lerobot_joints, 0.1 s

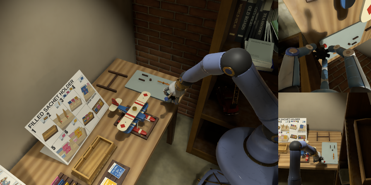R joints -19 36 -24 114 36 9 0, 585 -38 112, 42 -14 -90, 75 -50 43, 43, tips 0 -34 146, 17 10 146, -31 18 146. Torso joints 573. Base. Camera 117 685 1075, 48 -48 -74, -74 -67 -5
{"j1.pos": -18.9, "j2.pos": 36.2, "j3.pos": -23.9, "j4.pos": 114.2, "j5.pos": 35.6, "j6.pos": 8.6, "j7.pos": 0.3, "grip.pos": 30, "thumb_x.pos": 0.0, "thumb_y.pos": -33.8, "thumb_z.pos": 146.2, "index_x.pos": 16.9, "index_y.pos": 9.9, "index_z.pos": 146.2, "middle_x.pos": -30.5, "middle_y.pos": 17.9, "middle_z.pos": 146.0, "t1.pos": 573.3, "forward.pos": 0.0, "left.pos": 0.0, "turn_left.pos": 0.0}

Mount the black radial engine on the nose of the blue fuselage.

{"j1.pos": -11.9, "j2.pos": 32.7, "j3.pos": -7.2, "j4.pos": 125.4, "j5.pos": 35.4, "j6.pos": -14.0, "j7.pos": 1.2, "grip.pos": 20, "thumb_x.pos": 0.0, "thumb_y.pos": -26.0, "thumb_z.pos": 143.9, "index_x.pos": 8.2, "index_y.pos": 5.1, "index_z.pos": 142.3, "middle_x.pos": -20.9, "middle_y.pos": 11.5, "middle_z.pos": 142.9, "t1.pos": 573.2, "forward.pos": -0.2, "left.pos": -0.1, "turn_left.pos": 0.0}
